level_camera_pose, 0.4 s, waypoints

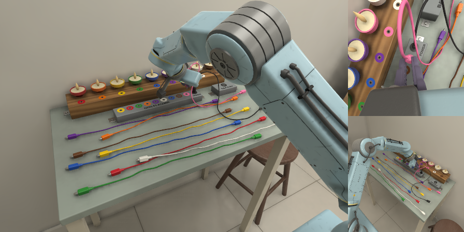R 49 375 711, 35 76 55, 84 1 -54, 11. Base. Camera 1244, 1 60 80, 100 -2 0
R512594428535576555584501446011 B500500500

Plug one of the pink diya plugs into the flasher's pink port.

R512599428536576555584499446000
